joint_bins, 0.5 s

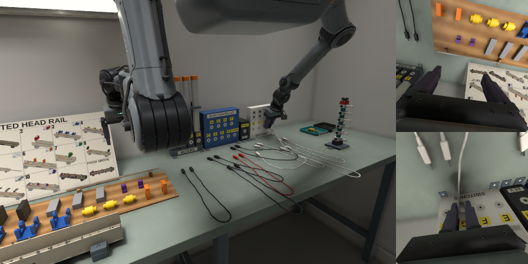R joints 38 66 -83 74 -19 -9 90, 469 -526 73, 43 -1 -90, 0 100 0, 19. L joints -26 0 0 131 34 -91 -33, 314 290 203, 25 0 -97, 0 100 0, 94. Torso joints 619. Base. Camera -411 326 428, 87 -39 -31, -42 -91 -5

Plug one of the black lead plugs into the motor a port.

136 136 119 139 128 126 133 53 128 129 127 129 128 127 129 255 127 128 128 128
